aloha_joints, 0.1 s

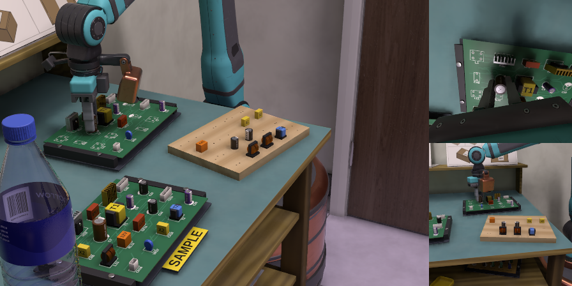R joints -6 2 105 0 73 -116, 663 61 894, 0 0 -100, -85 -53 0, 22. Camera 1655 1109 1582, -72 -52 -46, -58 82 -2
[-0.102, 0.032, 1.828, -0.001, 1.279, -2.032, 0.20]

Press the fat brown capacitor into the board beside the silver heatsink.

[-0.102, 0.034, 1.836, -0.001, 1.270, -2.033, 0.00]
